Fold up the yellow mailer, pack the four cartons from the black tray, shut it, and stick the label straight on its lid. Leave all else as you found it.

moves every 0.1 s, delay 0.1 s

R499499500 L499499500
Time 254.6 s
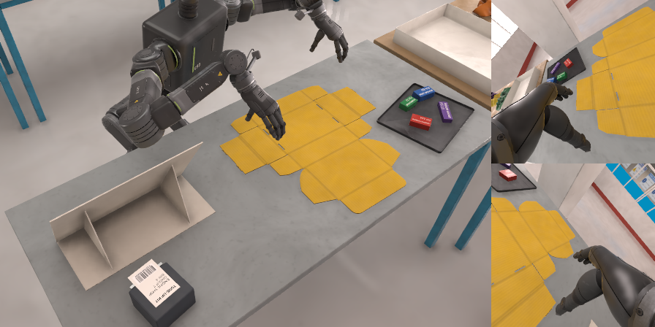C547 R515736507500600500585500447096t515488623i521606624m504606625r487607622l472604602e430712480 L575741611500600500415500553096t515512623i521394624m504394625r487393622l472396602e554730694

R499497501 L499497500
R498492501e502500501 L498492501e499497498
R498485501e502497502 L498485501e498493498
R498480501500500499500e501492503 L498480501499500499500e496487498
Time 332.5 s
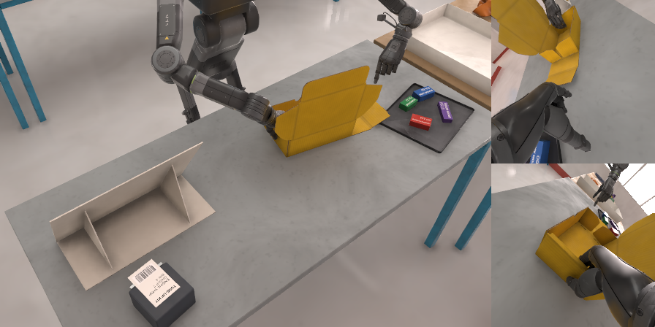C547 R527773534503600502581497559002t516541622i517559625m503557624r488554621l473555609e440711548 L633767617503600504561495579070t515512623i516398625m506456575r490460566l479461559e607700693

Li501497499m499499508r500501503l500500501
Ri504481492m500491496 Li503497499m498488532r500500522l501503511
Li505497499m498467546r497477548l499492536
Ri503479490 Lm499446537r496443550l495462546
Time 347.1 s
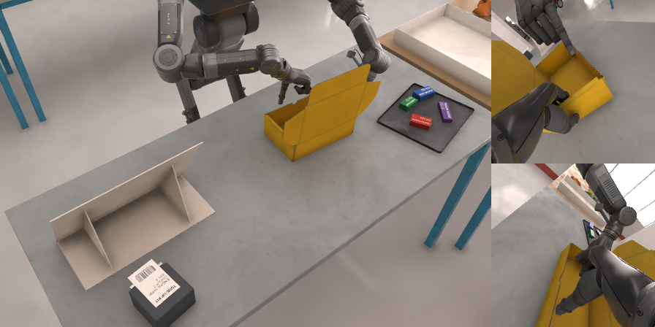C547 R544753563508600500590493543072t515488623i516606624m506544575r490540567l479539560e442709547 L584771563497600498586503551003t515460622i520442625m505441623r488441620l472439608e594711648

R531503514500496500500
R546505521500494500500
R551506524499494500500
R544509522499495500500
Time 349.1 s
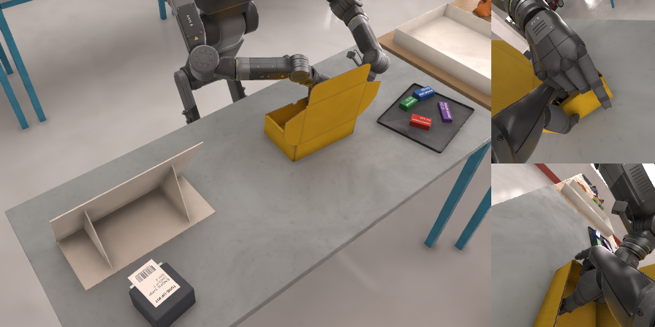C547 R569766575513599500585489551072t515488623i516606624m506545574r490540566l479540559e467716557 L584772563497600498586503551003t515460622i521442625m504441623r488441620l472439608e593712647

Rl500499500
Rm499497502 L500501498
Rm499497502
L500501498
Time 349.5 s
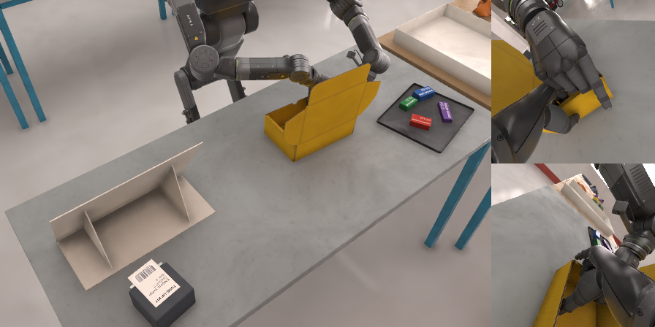C547 R569766575513599500585489551072t515488623i516606624m506544574r490540566l479539559e467716557 L584772563498600498586503551003t515460622i521442625m504441623r488441620l472439608e593712647

Rm500497502l501500500
Rm500497501 L500500498500500500500
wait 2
Rm501497501
R490520495 L500501499t504477490i499521490m500508496r500502500
R493505496 L499504500t501491497i500508497m500503499r500501500
R494487497m500497500 L498508501t500501500i501500500m500499500r500499500
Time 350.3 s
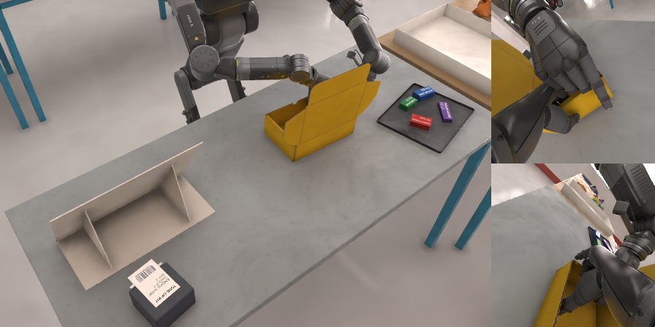C547 R569766575512599500585490551071t515488623i516606624m506543575r490540567l479539559e467716557 L584772563497600499586503551004t515460622i520441625m504441623r488441620l472439608e593711646

R490472494 L498509501t500501500i501499500l500498500
R483461488m500501499l500499501 Lt500501499i500498500m500498500r500497500l500497500
R468470480m500503499 Lt500501500i499498500m500497500r500497500l500497500
R457479475501501500500 L498498501499500500500t500506500i499495500m500494500r500494500l500495500
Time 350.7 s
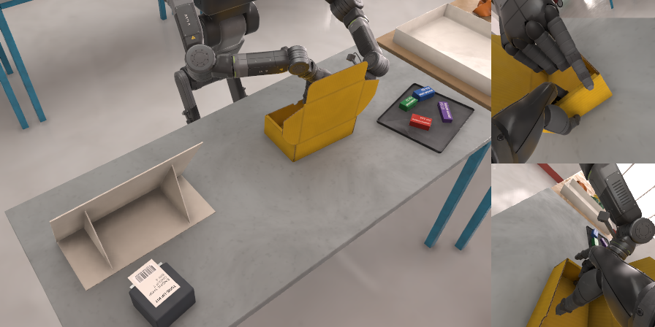C547 R564756571508600500586493551070t515488623i516606624m507541575r490540567l479539560e464712553 L584775563497600499586503551009t515463623i521439625m504439623r488439620l472437608e593712647

R450486472501502499500l500501500 Lt500514501i500490500m500489501r500490501l500491501
R449487472501504499500m500501500e447491487 L499495500t500513501l500492501
R450488472501506499500e447489490 L499479500m500496501l500495500
R450488472502506499500 L499459500t500503501m500499501l500498500
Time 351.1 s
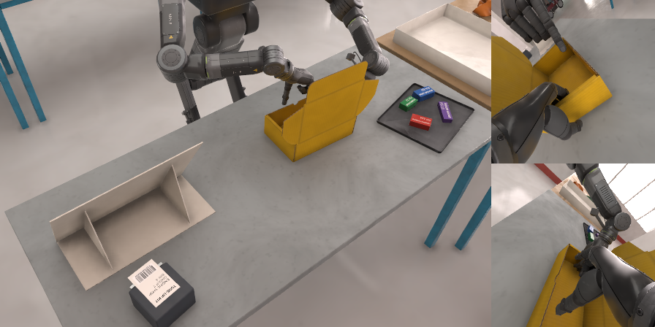C547 R546751561509600501587491548071t515488623i516606624m506543574r490540567l479539560e445709547 L583774563497600498586503551029t515474624i521431625m504430624r488430621l472428609e593713648

R449488473502506499500 L499447501
R449488473502506499500 L499447503500499500500
R450488472501506499500 L495459508501494500500
R450488472501506499500 L490473513501487500500
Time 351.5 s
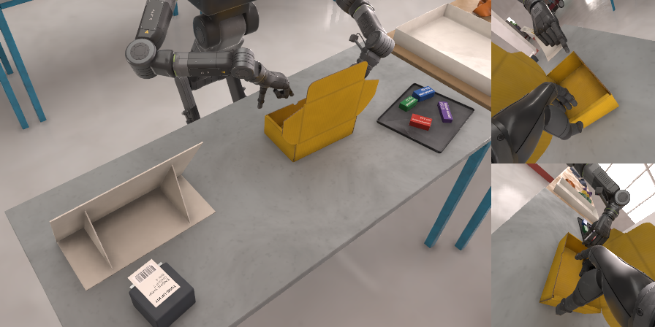C547 R523745548512599502592488539071t515488623i516606624m506544574r490540567l479539560e423704546 L583753564498600498585503552034t515477624i521429625m504428625r488429621l472426609e598707650

R450488473501506499500 L486486518501483500500e511498530
R451488474502506499500 L485492519500482500500e510498531
R451488473502506499500 L485495519501482500500
R450488472501507499500 L485497519501482500500
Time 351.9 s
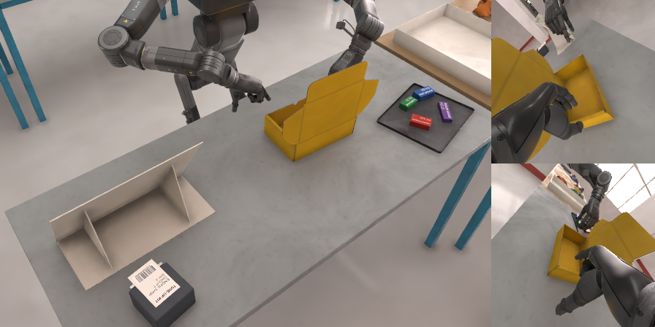C547 R505741539514599502594486531071t515488623i516606624m506544574r490540567l479539560e403696551 L579748570499600499573502568034t515477625i521429625m504429625r488429621l472426609e603705661

R450488472501507499500 L485496519501482500500
R450488473501506499500 L485496519501482500500
R450488473501506499500 L485496519501482500500
R453488475501506499500 L485496518500482499500
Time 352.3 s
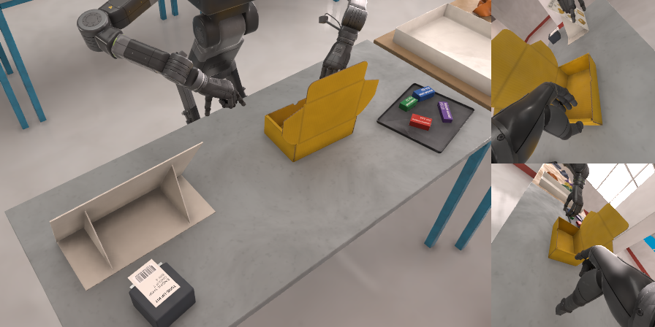C547 R482736526516599502596483521071t515488623i516606624m506544574r490540567l479539560e388687558 L572746578500600500550500586034t515477625i521429625m504429625r488429621l472426609e605705672

R469492484 L490496512500488500500
R488496494
L501500501
R502500500
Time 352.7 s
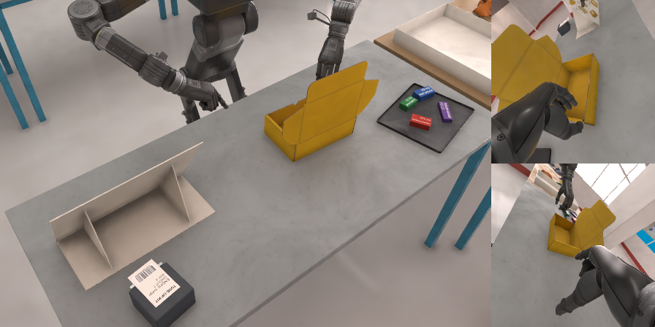C547 R471733520518598503597482517071t515488623i516606624m506544574r490540567l479539560e382680562 L568745582500600500538500593034t515477625i521429625m504429625r488429621l472426609e605706677

L501500501
hold
hold
L501499502
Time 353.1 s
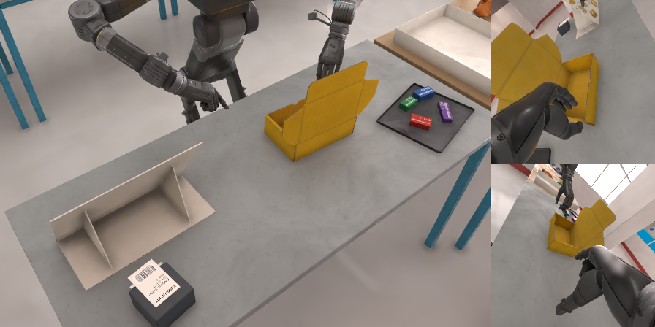C547 R471733520517598503597483517071t515488623i516606624m506544574r490540567l479539560e382681562 L569746582500600500538500592034t515477625i521429625m504429625r488429621l472426609e605706677

R501499502
hold
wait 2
Lt500501500i500498500
Lt500507501i501491502m500495501r500504499
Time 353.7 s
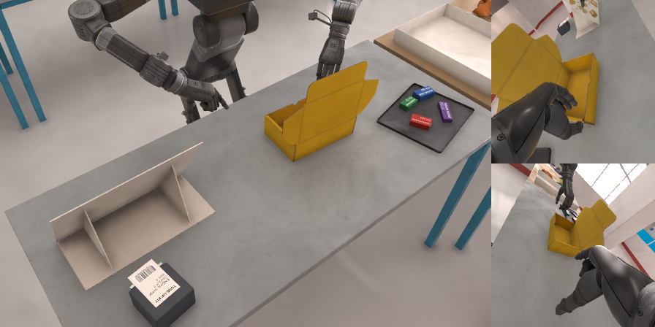C547 R471733520517598503597483517071t515488623i516606624m506544574r490540567l479539560e382681562 L569745582500600500538500592034t515477625i521429625m504429625r488429621l472426609e606705677

Lt500519501i502479502m501484502r501520487l502512497
Lt500528499i502475500m502473501r502531466l506529483
Lt500527498i502479498m502472499r502525456l507533461
Li501486497r501509463l503519460
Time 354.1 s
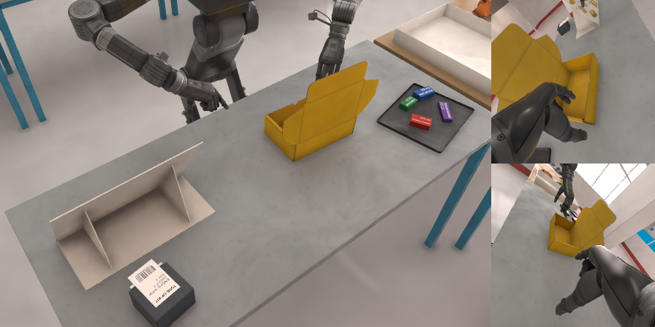C547 R471733520517598503597483517071t515488623i516606624m506544574r490540567l479539560e382681562 L569745582500600500538500592080t515500625i523404627m505407627r489457596l477450598e606705677

Lr501501483l500503473
Lr500500495l500499488
Lr500499496
Ll501500497
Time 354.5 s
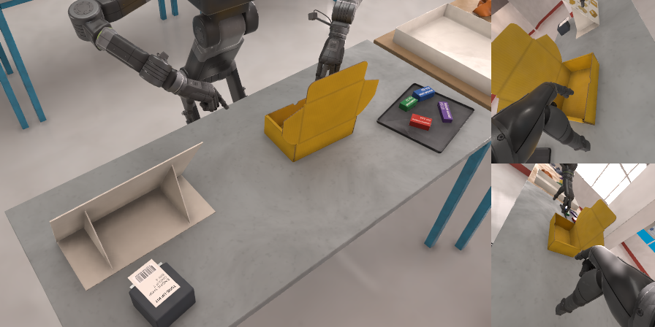C547 R471733520517598503597483517071t515488623i516606624m506544574r490540567l479539560e382681562 L569745582500600500538500592096t515512623i524396625m506394625r490461570l479461561e606705677

Ll500500499
hold
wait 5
B502508494
B507521483
